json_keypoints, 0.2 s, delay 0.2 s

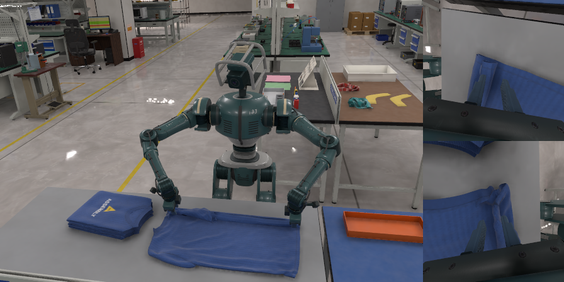R 417 -288 864, -44 0 -90, -90 -1 44, 30. L 436 276 860, -44 0 -90, 90 1 -44, 30. Base. Camera 1811 210 1875, -89 -19 -41, -19 98 -4
{"right": {"points": [470.5, -287.9, 971.9, 439.8, -288.0, 853.2, 394.6, -288.3, 875.6]}, "left": {"points": [487.9, 275.8, 968.3, 458.1, 275.9, 849.4, 413.0, 275.7, 871.3]}, "base": [0.0, 0.0, 0.000]}

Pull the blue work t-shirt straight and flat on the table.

{"right": {"points": [452.7, -282.8, 1024.7, 444.0, -282.6, 902.3, 395.6, -282.8, 916.2]}, "left": {"points": [470.7, 278.0, 1013.5, 463.4, 277.8, 891.1, 415.1, 277.3, 904.2]}}
